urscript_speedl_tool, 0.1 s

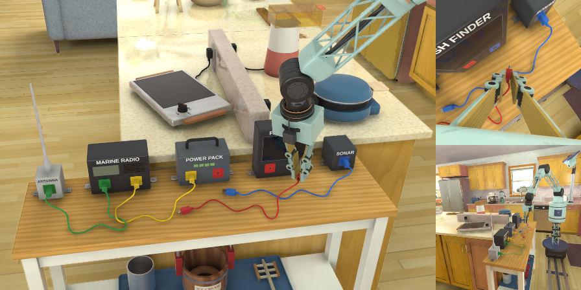R 252 835 1203, 15 97 20, 84 -2 -54, 14. Base. Camera 916, 1 53 85, 100 -1 0

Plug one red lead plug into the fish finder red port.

speedl(in_tool([-0.015, -0.136, -0.003, 0.40, 0.00, -1.50]), a=5)
rq_move(255)
set_base([0.000, 0.000, 0.00])
